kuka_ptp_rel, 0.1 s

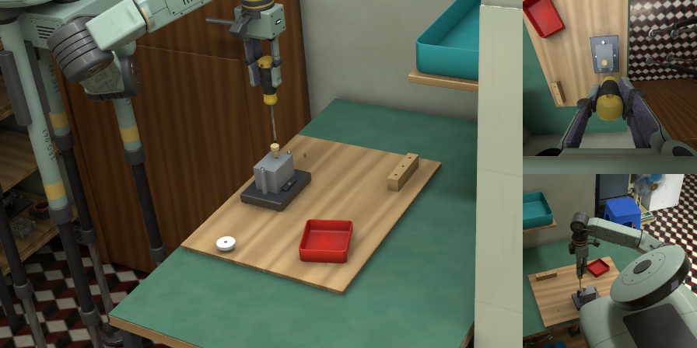R joints 59 119 -65 108 -54 101 153, 613 38 266, 0 0 -100, -100 7 0, 31. Torso joints 610. Base. Camera 1503 -1283 1008, -49 70 -52, 85 52 -11

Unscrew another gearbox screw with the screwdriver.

PTP_REL {A1 -0.07, A2 0.01, A3 -0.07, A4 0.23, A5 0.02, A6 -0.19, A7 0.22}
GRIP(0.0)
